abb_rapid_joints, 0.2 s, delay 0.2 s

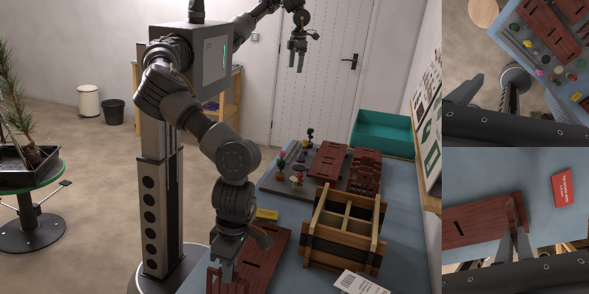R joints 92 63 -122 61 -63 15 -88, 478 -654 137, 0 0 -100, -1 -100 0, 9. L joints 150 55 -126 136 -78 33 -166, 360 360 423, 0 0 -100, 50 -87 0, 110. Torso joints 887. Base. Camera 695 -1256 732, -35 85 -40, 91 40 4
T_ROB_R: MoveAbsJ [92.1,62.8,-121.9,61.2,-63.3,14.9,-87.8], vmax, fine, tool0;
T_ROB_R: g_MoveTo 9.5;
T_ROB_L: MoveAbsJ [149.6,54.6,-125.9,136.0,-78.2,32.9,-165.8], vmax, fine, tool0;
T_ROB_L: g_MoveTo 110.0;
Set_torso [886.7];
Set_base [0.0,0.0,0.0];

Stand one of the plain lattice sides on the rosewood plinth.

T_ROB_R: MoveAbsJ [91.1,62.4,-121.8,60.4,-62.5,15.4,-87.8], vmax, fine, tool0;
T_ROB_R: g_MoveTo 0.4;
T_ROB_L: MoveAbsJ [149.4,54.4,-125.8,135.9,-78.1,32.9,-165.7], vmax, fine, tool0;
